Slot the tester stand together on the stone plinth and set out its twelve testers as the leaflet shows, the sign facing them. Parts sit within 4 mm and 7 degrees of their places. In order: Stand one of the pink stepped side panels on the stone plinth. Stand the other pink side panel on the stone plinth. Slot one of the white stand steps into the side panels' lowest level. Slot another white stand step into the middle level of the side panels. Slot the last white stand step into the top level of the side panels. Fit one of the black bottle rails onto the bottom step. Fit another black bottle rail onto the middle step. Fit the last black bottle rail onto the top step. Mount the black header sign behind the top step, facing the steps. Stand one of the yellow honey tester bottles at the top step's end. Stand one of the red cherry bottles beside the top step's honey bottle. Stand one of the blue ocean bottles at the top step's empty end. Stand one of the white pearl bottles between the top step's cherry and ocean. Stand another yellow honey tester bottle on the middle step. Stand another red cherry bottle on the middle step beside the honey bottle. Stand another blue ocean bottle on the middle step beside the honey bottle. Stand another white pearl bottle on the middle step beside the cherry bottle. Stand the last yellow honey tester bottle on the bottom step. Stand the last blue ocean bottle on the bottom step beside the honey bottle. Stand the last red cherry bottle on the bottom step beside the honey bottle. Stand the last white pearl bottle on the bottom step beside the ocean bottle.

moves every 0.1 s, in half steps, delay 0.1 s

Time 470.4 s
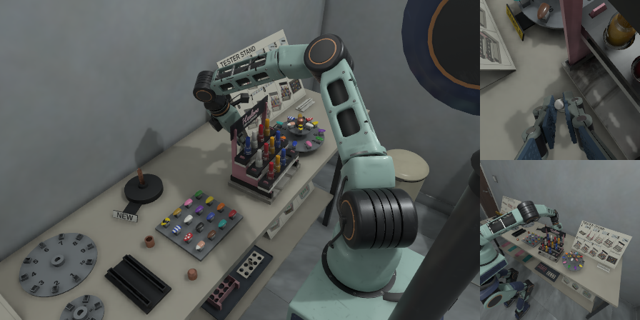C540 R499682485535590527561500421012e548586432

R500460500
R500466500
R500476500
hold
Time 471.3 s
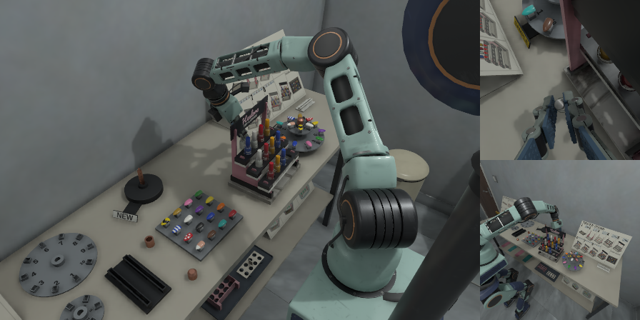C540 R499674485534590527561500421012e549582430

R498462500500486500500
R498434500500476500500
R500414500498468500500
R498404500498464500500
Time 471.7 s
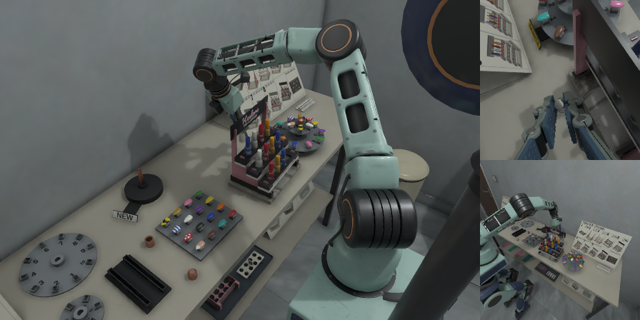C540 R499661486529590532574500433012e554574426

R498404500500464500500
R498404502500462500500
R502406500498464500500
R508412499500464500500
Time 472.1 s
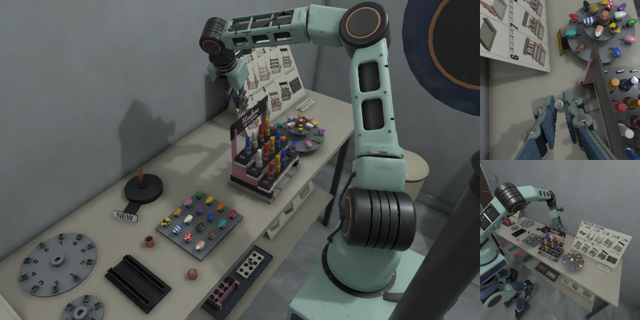C540 R499640486519590539590500456012e563564419

R515420495500462500500
R527430493500462500500
R539436490500464500500
R553446487500464500500
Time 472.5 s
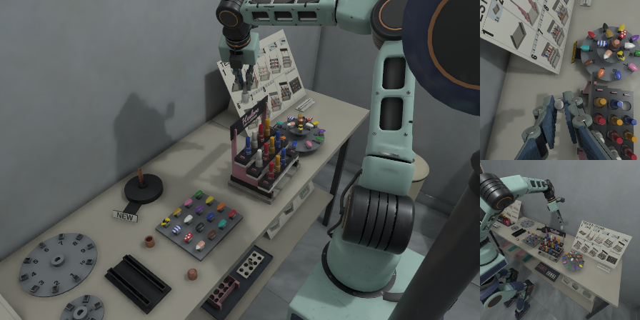C540 R504624484507590543599501483012e575558410

R568456482498462500500e593494457
R584470478498464500500e607508456
R593484475498464500500e611520454
R587500474498464500500e606532458
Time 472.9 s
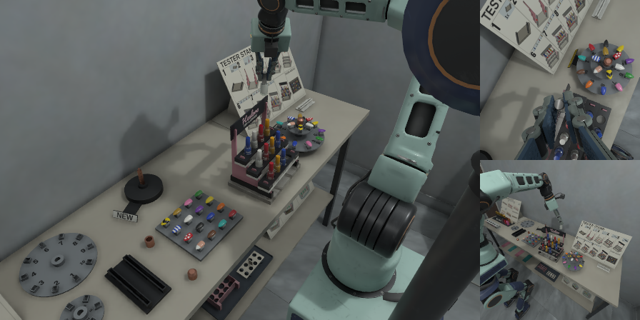C540 R521617479494590544599501511012e598558400

R579514475498464500500e598544467
R562530478498462500500e587554476
R550544479498462500500e578560485
R534560481498462500500e565564494
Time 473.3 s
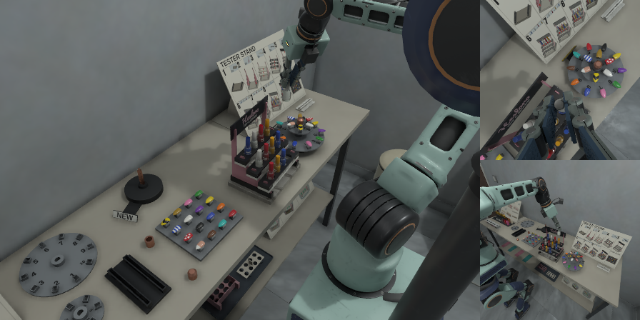C540 R536622474482590540592501538012e617569394

R522572482498464500500e554564501
R510584483498464500500e546566506
R502594484500462500500e539570512
R495598485500462500500
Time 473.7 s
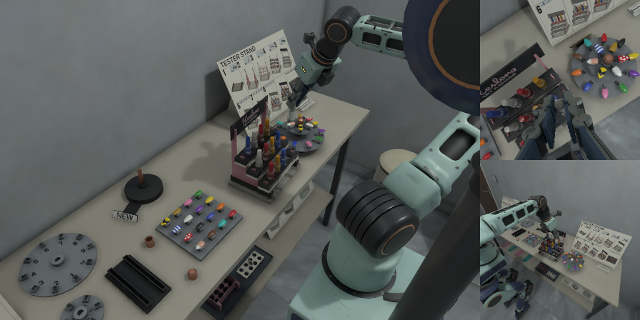C540 R538640471472590533578501563012e628584395

R496596484500464500500e520538502
R498588484498466500500e509510495
R499576486500470500500e504508498
R501554492500480500500e502504502
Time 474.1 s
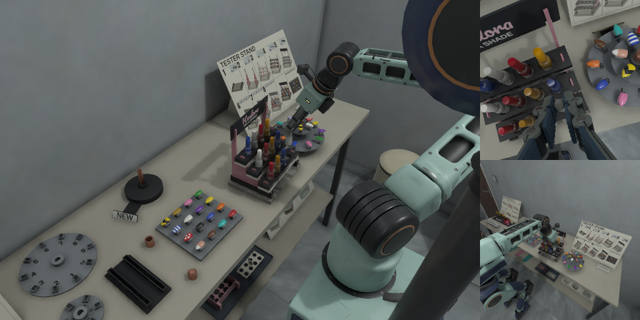C540 R538659468464590525559501580012e631590395

R501536494500488500500e496492500
R498516496500494500500e494490499
hold
hold
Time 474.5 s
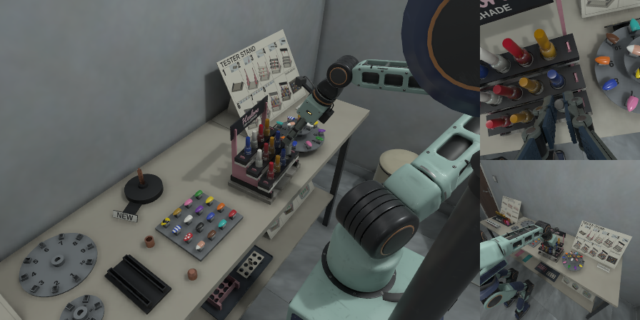C540 R537664467463590523555501584012e630589395

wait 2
R502508502
R504516502
R502518502
R500516500
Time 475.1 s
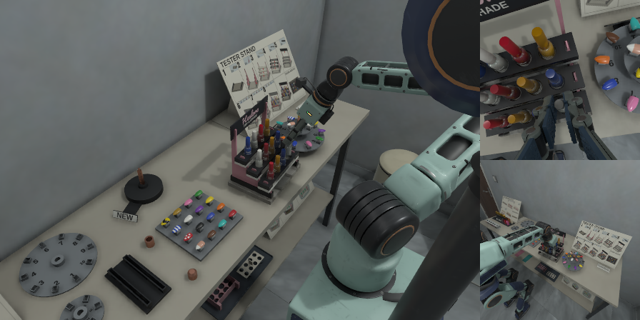C540 R538666467463590523555501584012e630590396

R500516500
R500518500
R500518500
R500512500
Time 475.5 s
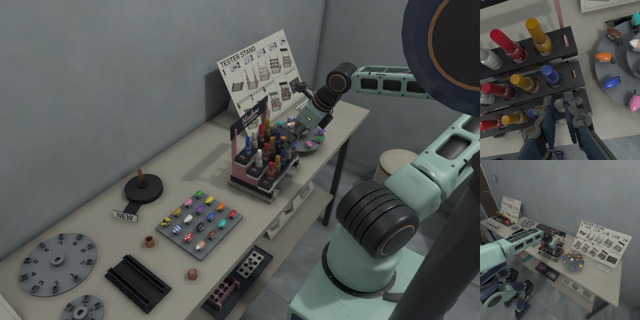C540 R538670467463590523555501584012e630591396

R500506500
hold
hold
R500504500500500500510
hold
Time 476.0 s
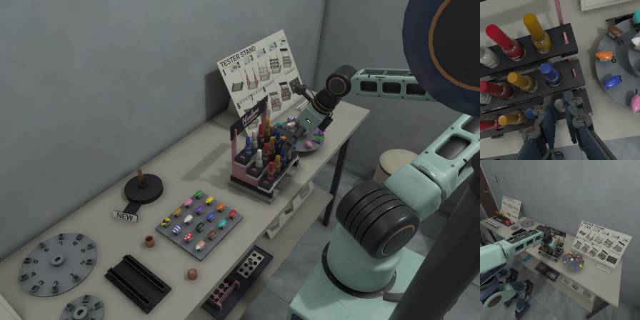C540 R538671467463590523555501584012e631591396

hold
hold
R504490498
R511476493
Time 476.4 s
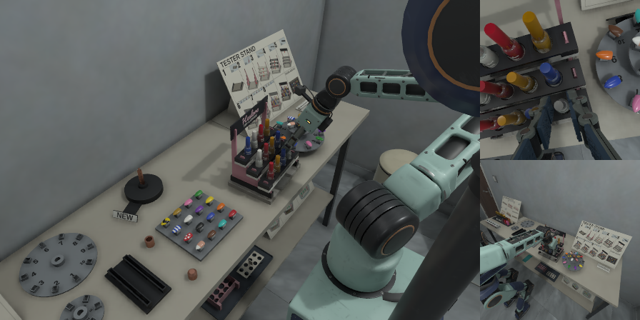C540 R538671467463590523555501584023e631591396

R521458486
R530446479
R541438470500500500537e523490444
R550436461e529494432
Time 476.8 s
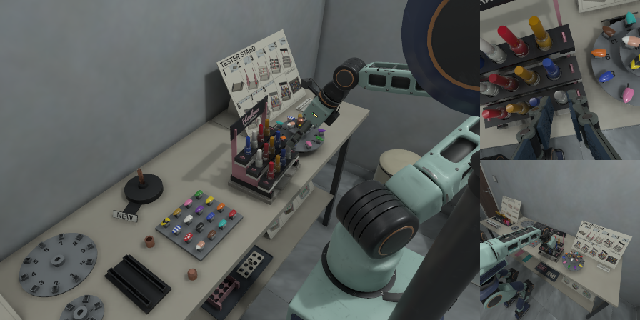C540 R543661463463590524555501584023e634588386

R557434455e527496426
R559432453e523498424
R556438457e517500431
R548446464e513502443
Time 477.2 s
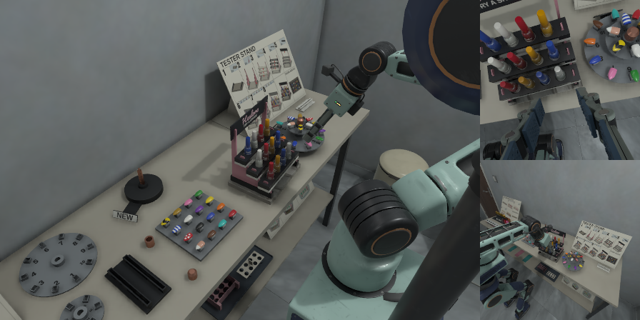C540 R556647454463590524555500584060e640587370

R537458471
R526470480
R515484489
hold
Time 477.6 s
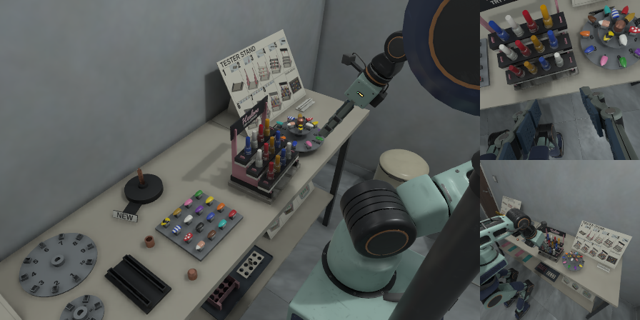C540 R563639448463590524555500584060e641587362

hold
hold
hold
hold
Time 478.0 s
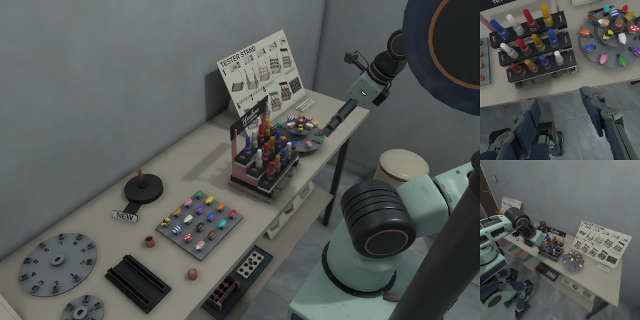C540 R563638448463590523555501584060e641587362

hold
hold
hold
hold
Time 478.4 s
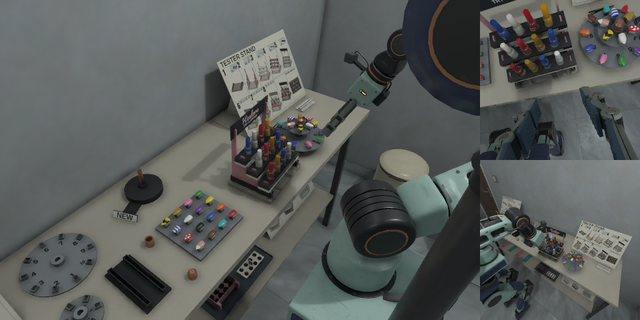C540 R563638448463590523555501584060e641587362

hold
hold
hold
hold
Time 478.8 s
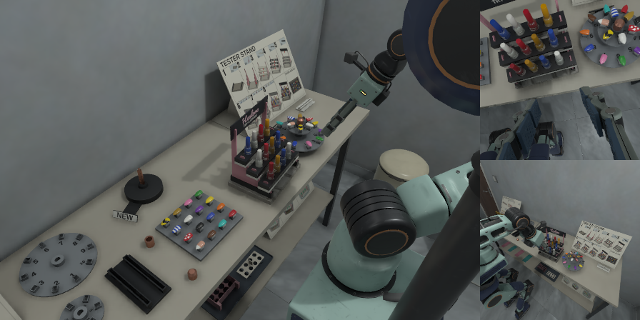C540 R563638448463590523555501584060e641587362

done
